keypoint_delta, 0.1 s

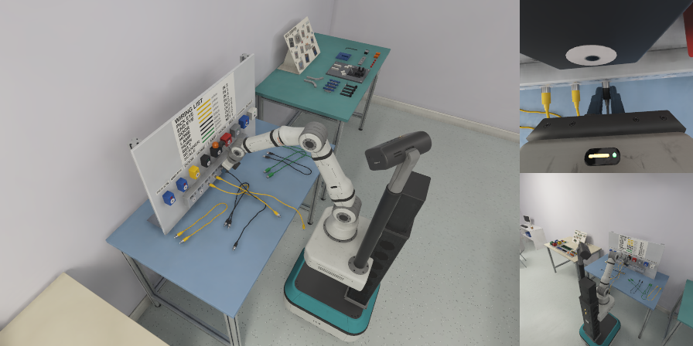R -182 1160 1135, -41 88 23, 49 0 87, 13. Base. Camera 1254, 0 72 69, 100 0 0

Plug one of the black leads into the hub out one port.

R501499499493500489506500511 B500500500
